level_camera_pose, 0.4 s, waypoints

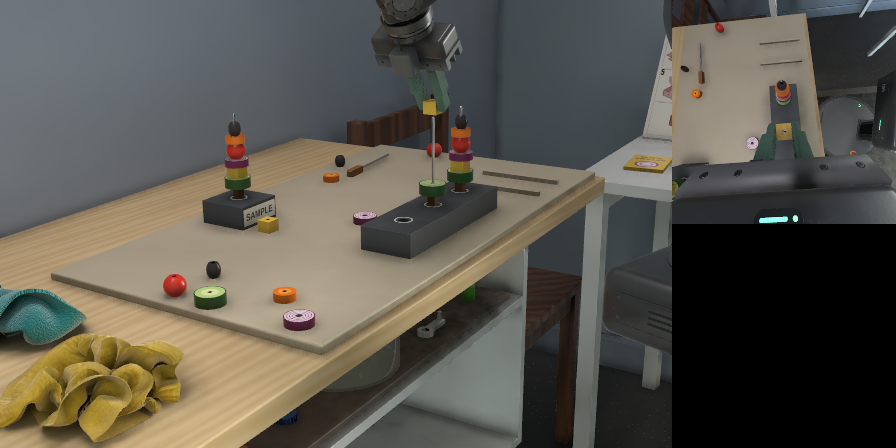R 130 257 1350, 28 87 41, 82 0 -57, 21. Base. Camera 461, -1 31 95, 100 3 0
R533564587528587541582500443021 B500500500

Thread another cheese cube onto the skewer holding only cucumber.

R533574587528587541582500443020
